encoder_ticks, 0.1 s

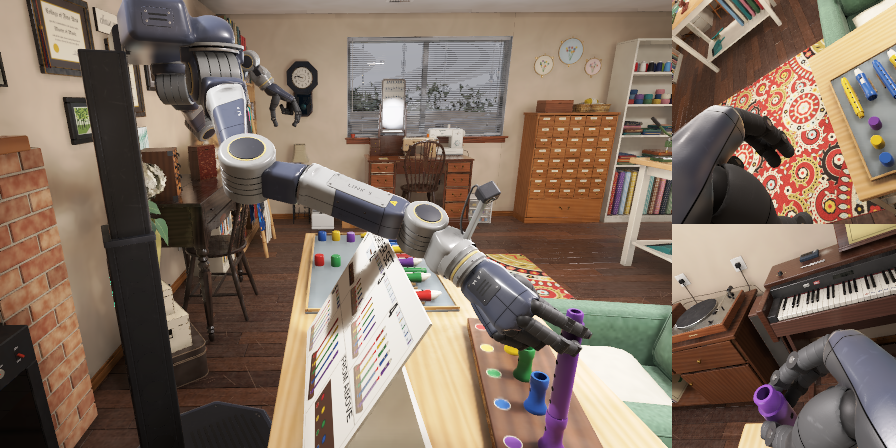R joints 91 60 -80 39 -6 -27 151, 324 -884 212, 67 -53 -52, -62 -78 -1, 16, tips 15 28 124, 26 58 125, 6 60 125, -10 43 56, -22 42 51. L joints 61 68 -49 115 69 -100 16, 443 248 428, 0 0 -100, -94 34 0, 50, tips 15 -14 124, 24 -80 126, 6 -79 125, -10 -40 66, -21 -39 60. Torso joints 776. Base. Camera -167 -1124 496, 49 82 -29, 86 -51 -1
3089,2726,1137,2488,1974,1736,3762,16,15,28,124,26,58,125,6,60,125,-10,43,56,-22,42,51,2747,2819,1490,3357,2837,912,2227,50,15,-14,124,24,-80,126,6,-79,125,-10,-40,66,-21,-39,60,776,0,0,2048

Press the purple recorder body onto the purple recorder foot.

3068,2707,1181,2455,1939,1755,3758,2,18,59,113,21,42,119,5,48,119,-10,43,56,-22,42,51,2744,2819,1487,3356,2834,913,2229,50,15,-15,124,24,-80,126,6,-79,125,-10,-40,66,-21,-39,60,776,0,0,2048
